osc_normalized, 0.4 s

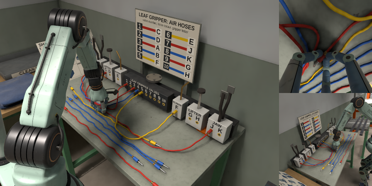R 405 307 13, 11 1 -99, -97 -23 -11, 7, tips 0 -16 145, 6 6 142, -7 7 142. Base. Camera -136 -529 752, 59 60 -54, 71 -70 0

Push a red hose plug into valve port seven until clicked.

[0.000, 0.000, 0.000, 0.000, 0.000, 0.000, 1.00, 0.000, 0.037, -0.021, -0.040, -0.025, -0.028, 0.041, -0.022, -0.028, 0.000, 0.000, 0.000]
